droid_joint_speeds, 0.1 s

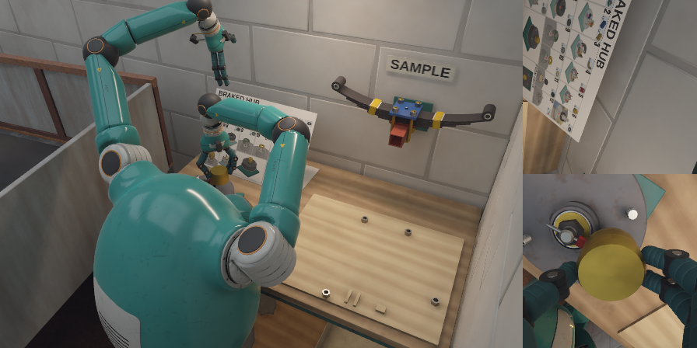R joints 119 2 -78 73 -73 85 -61, 307 219 181, 1 0 -100, 91 -42 0, 50, tips 0 -34 146, 12 34 147, -12 33 147. L joints 149 81 -118 88 -72 80 57, 518 356 438, 48 10 -87, 76 44 47, 126, tips 0 86 138, 12 -85 140, -12 -86 139. Torso joints 485. Base. Camera -404 -648 1010, 57 55 -61, 67 -74 -4

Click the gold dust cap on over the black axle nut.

[0.01, 0.00, 0.01, 0.00, 0.01, 0.01, 0.00, 0.72, 0.000, 0.000, 0.000, 0.000, 0.000, 0.000, 0.000, 0.000, 0.000, 0.00, 0.00, 0.00, 0.00, 0.00, 0.00, 0.00, 0.00, 0.000, 0.000, 0.000, 0.000, 0.000, 0.000, 0.000, 0.000, 0.000, 0.000, 0.000, 0.000, 0.00]
